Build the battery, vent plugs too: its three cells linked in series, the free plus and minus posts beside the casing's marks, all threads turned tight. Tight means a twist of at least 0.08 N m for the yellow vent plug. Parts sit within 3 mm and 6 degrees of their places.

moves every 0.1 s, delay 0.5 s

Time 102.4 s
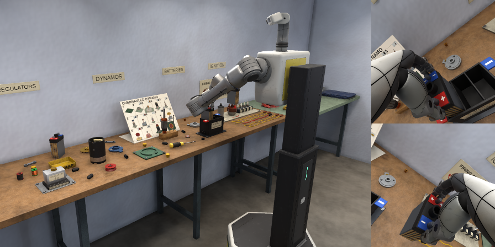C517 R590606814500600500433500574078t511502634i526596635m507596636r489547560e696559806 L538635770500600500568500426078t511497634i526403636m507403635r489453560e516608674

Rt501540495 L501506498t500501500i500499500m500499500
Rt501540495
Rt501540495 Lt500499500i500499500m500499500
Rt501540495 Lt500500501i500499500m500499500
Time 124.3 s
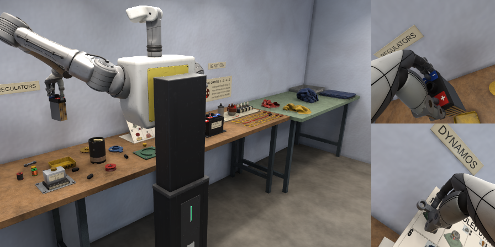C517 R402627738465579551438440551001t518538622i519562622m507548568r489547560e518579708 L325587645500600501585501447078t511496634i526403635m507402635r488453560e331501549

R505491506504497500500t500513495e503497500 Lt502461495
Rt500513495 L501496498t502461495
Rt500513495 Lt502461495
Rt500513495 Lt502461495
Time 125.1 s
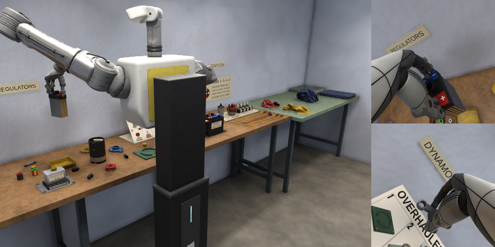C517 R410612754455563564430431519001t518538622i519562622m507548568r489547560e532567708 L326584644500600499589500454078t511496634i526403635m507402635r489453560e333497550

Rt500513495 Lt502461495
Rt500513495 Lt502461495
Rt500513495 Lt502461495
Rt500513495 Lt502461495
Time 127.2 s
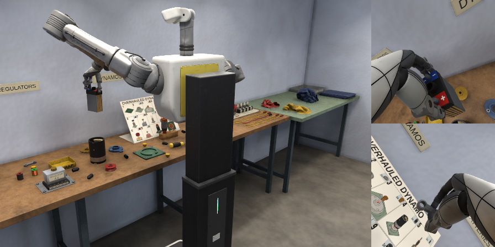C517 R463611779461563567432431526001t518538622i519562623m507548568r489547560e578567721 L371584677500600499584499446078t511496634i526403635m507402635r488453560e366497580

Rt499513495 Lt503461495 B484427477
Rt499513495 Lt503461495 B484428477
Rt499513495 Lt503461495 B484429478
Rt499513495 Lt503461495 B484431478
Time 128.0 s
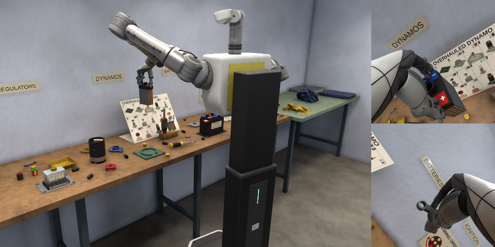C517 R546612806470563572436431534001t518538622i519562623m507548568r489547560e650567734 L441584717500600499577500436078t511496634i526403635m507402635r488453560e423497622

Rt499513495 Lt503461495m499518498 B489449484
Rt499513495 Lt503461495 B490455486
Rt499513495 Lt503461495 B492461488
Rt499513495 Lt503461495i498521499 B493467490
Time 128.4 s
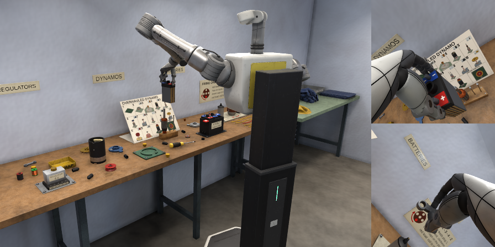C517 R585612815475563573438431538001t518538622i519562623m507548568r489547560e686567737 L474584733500600499573500431078t511496634i526403635m507402635r488453560e451497639

Rt499514495 Lt503461495 B494473491
Rt499513495 Lt503461495 B496480493
Rt499513495 Lt503461495 B497486495
Rt499514494 Lt503461495 B499493498
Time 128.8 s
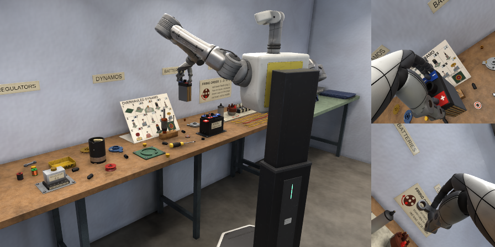C517 R614612820478563574440431541001t518538622i519562623m507548568r489547560e712567738 L500584743500600499569500428078t511496634i526402635m507402636r488453560e474497651

Rt499514494 Lt503461495
Rt499514495 Lt503461495
Rt499513495 Lt503461495
Rt499513495 Lt503461495
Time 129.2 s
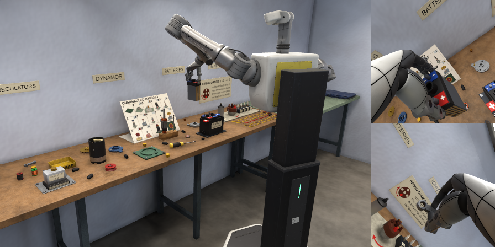C517 R629611823480563575441431542001t518538622i519562623m507548568r489547560e727567738 L513584748500600499568500426078t511496634i526402635m507402636r488453560e487497657

Rt499514494 Lt503461495
Rt499514494 Lt503461495
Rt499514495 Lt503461495
Rt499513495 Lt503461495
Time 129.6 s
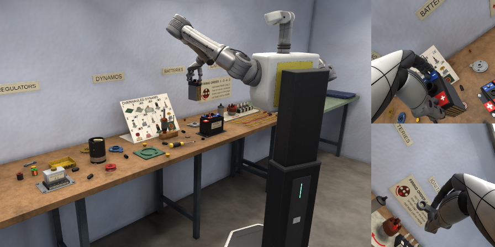C517 R630611823480563575441431542001t518538622i519562623m507548568r489547560e729567738 L514584748500600499568499426078t511496634i526402635m507402636r488453560e488497658

Rt499513495 Lt503461495
Rt499514494 Lt503461495
Rt499514494 L502497500t503461495
Rt499514494 L508501505t503461495
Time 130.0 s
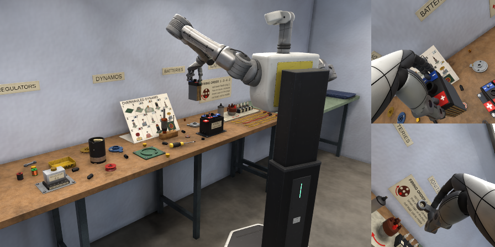C517 R630611823480563575441431542001t518538622i519562623m507548568r489547560e730567738 L515584748500600499568500426078t511496634i526402635m507402636r489453560e489497658

Rt499513495 L516506513t502461495
Rt499513495 L524513521t502461495
Rt499514495 L529517528t502461495
Rt499514495 L533520532t502461495e527515546
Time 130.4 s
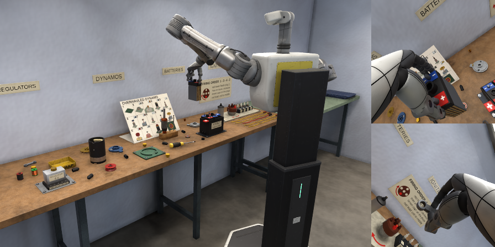C517 R630612823480563575441431542001t518538622i519562623m507548568r489547560e730567738 L514584748500600499568500426078t511496634i526402635m507402636r489453560e489497658

Rt499514494 L535521533501499500500t502461495e530517546
Rt499513494 L535521532t502461495e532520545
Rt499513494 L535520532t502461495e532523542
Rt499513495 L535520532t502461495e534525540
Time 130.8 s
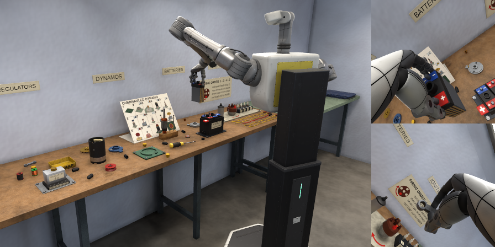C517 R630611823480563575441431542001t518538622i519562623m507548568r489547560e729567738 L521589755500600499568499426078t511496634i526402635m507402636r488453560e492499666

Rt498514495 L533520532t502461495e535526536
Rt498514495 L531519530t502461495e534525531
Rt498514495 L527516526t502461495e531524526
Rt498514494 L520510519502500500500t502461495e524519519
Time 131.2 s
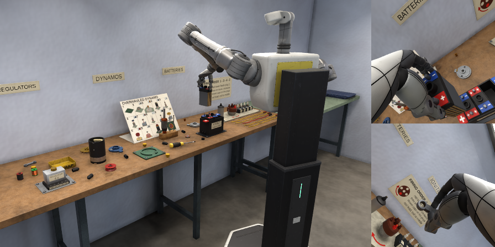C517 R630612823480563575441431542001t518538622i519562623m507548568r489547560e730567738 L536599770500600499568499427078t511496634i526402635m507402636r488453560e503506684

Rt498514494 L513505512t502461495e518514513
Rt498514494 L505500504t502461495e510508507
Rt498513495 Lt502461495e504504503
Rt498513495 Lt502461495
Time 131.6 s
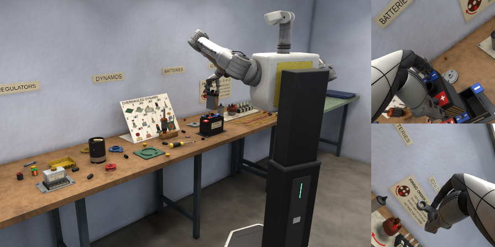C517 R630612823480563575441431542001t518538622i519562623m507548568r489547560e730567738 L549610784500600499568499427078t511496634i526402635m507402636r488453560e517516699

Rt498514495 Lt502461495
Rt498514495 Lt502461495
Rt498514494 Lt502461495
Rt498514494 L499495498t502461495
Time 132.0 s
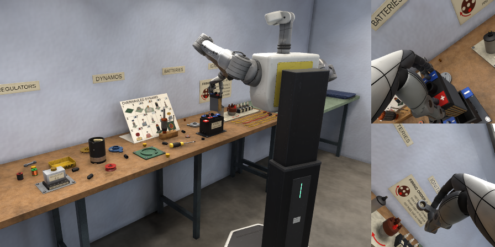C517 R630612823480563575441431542001t518538622i519562623m507548568r489547560e730567738 L555613789500600500568500427078t511496634i526402635m507402636r488453560e524521704

Rt498514494 Lt502461495
Rt498513495 Lt502461495
Rt498513495 L499495498t502461495
Rt498514495 Lt502461495
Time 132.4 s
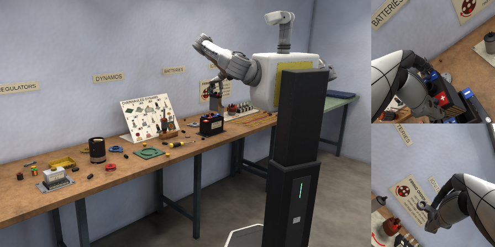C517 R630612823480563575441431542001t518538622i519562623m507548568r489547560e730567738 L554613789500600500568500427078t511496634i526402635m507402636r488453560e524521704

Rt498514494 Lt502461495
Rt498514494 L503499494t502461495m500518497
Rt498514494 L508504490t502461495
Rt498513495 L508512490t502461495
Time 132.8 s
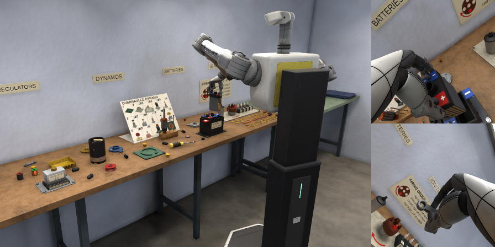C517 R630612823480563575441431542001t518538622i519562623m507548568r489547560e730567738 L554613789500600500568500427078t511496634i526402635m507402636r488453560e524521704

Rt498513495 L504517494t502461495
Rt498514495 L500516497t502461495e505514506
Rt498514494 L499512498t502461495e505511505
Rt498514494 L500507498500501500500t502461495e504509504
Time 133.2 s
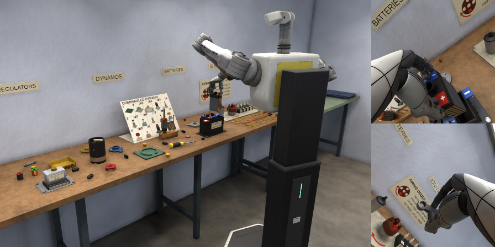C517 R630612823480563575441431542001t518538622i519562623m507548568r489547560e730567738 L555614788500600500568500427078t511496634i526403635m508402636r488453560e524521704

Rt498514494 L500506497t502461495e503511504
Rt498513495 L500503498t502461495e503508503
Rt498513495 Lt502461495e503504502
Rt498514495 Lt502461495
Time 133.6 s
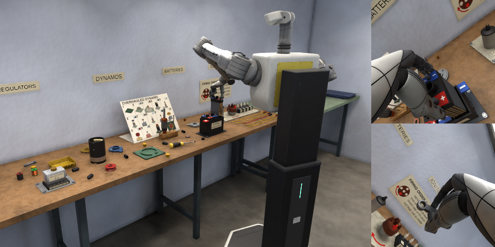C517 R630612823480563575441431542001t518538622i519562623m507548568r489547560e730567738 L557622787500600500568500427078t511496634i526403635m508402636r488453560e525526706

Rt498514494 Lt502461495
Rt498514494 Lt502461495
Rt498514494 L499502497t502461495
Rt498513495 L499513497t502461495
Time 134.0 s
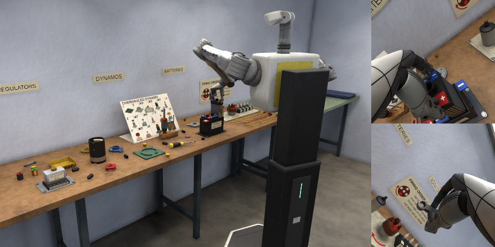C517 R630612823480563575441431542001t518538622i519562623m507548568r489547560e730567738 L557626787500600500568500426078t511496634i526403635m508402636r488453560e525529706

Rt498513495 L500524498t502461495
Rt498514495 L500531498t502461495e507526506
Rt498514494 L500532498t502461495e509526506
Rt498514494 L500529498t502461495e508526505
Rt498514494 L499521498501499500500t502461495e505522503
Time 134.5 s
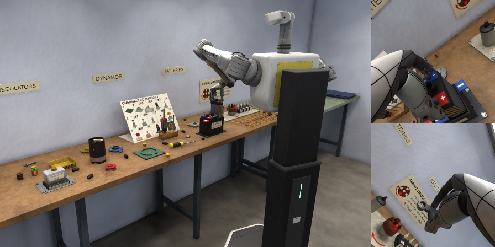C517 R630612823480563575441431542001t518538622i519562623m507548568r489547560e730567738 L557626787500600500568500426078t511496634i526402635m508402636r489453560e525529706

Rt498513495 L499518497t502465496i498519499m499516497e505519502
Rt498513495 L499514497t501484500i499508500m500507499
Rt498514495 L500509498t500501500i500499500m500500501
Rt498514494 L500503498m500499500
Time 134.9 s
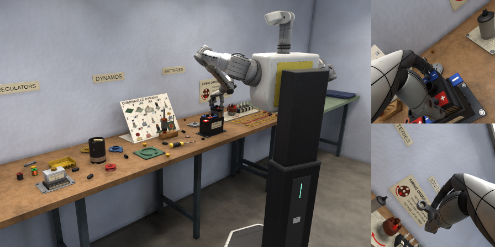C517 R630612823480563575441431542001t518538622i519562623m507548568r489547560e730568738 L557640787500600499568500426078t511496634i526403636m508402636r488453560e527539708

Rt498514494 Li500499500m500499500
Rt498514494 L499500498t500499500i500499500m500499500
Rt497513495 Lt500501500i500498500m500498500
Rt497513495 Lt499504500i500494500m500494500r500501502
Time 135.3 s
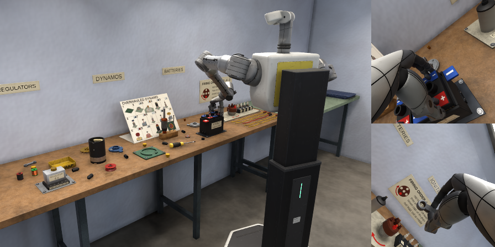C517 R630612823480563575441431542001t518538622i519562623m507548568r489547560e730567738 L557649787500600500568500427079t511497634i526402635m508402635r488453560e529547709

Rt497514494 Lt499507500i500492500m499492500r500502505
Rt497514494 Lt499505500r500501506
Rt497514494 Lt500502500m499498499r501501506
R495500495498500499500t497513495 L499494498t500499500r501501505
